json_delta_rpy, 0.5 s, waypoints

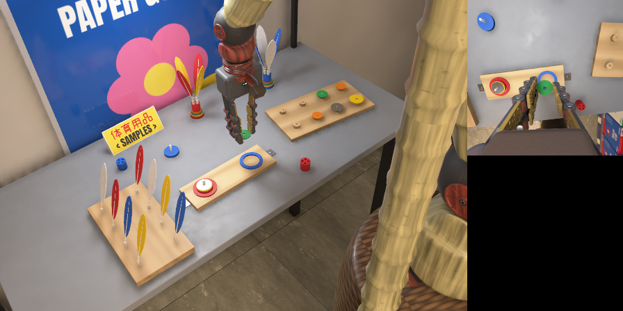R 551 176 112, 1 -1 -100, 21 -98 1, 29. Base. Camera -275 441 873, 69 -20 -70, -34 -94 -7

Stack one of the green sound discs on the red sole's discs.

{"arm": {"position": {"x": -48.5, "y": 125.6, "z": -10.5}, "rotation": {"roll": 0.7, "pitch": 0.2, "yaw": 5.1}, "grip": 0.19}, "base": {"forward": 0.0, "left": 0.1, "turn_left": 0.0}}
